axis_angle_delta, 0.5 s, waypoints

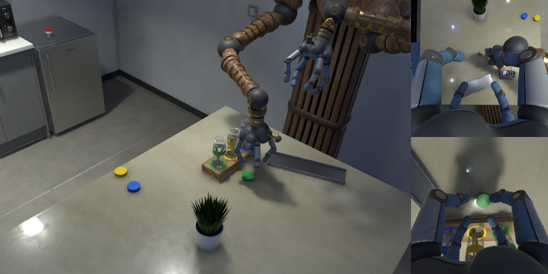R 773 114 101, 2 11 -99, 68 -73 -7, 67, tips 0 -44 179, 44 0 179, 0 43 178, -44 0 179. L 681 205 461, 54 1 -84, 60 -71 37, 98, tips 0 59 179, 59 0 179, 0 -58 179, -59 0 179. Base. Camera 1910 758 1123, -63 -51 -58, -66 75 6

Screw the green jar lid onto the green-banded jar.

right position: 1.5 -0.7 -6.2; rotation: -0.97 0.17 0.15 6.8; gripper: 6.8; thumb: 0.0 0.0 0.0; index: 0.0 0.0 0.0; middle: 0.0 0.0 0.0; ring: 0.0 0.0 0.0
left position: -0.1 -0.1 0.0; rotation: -0.73 -0.22 -0.64 0.1; gripper: 9.8; thumb: 0.0 0.0 0.0; index: 0.0 0.0 0.0; middle: 0.0 0.0 0.0; ring: 0.0 0.0 -0.1
base: 0.0 0.0 0.0
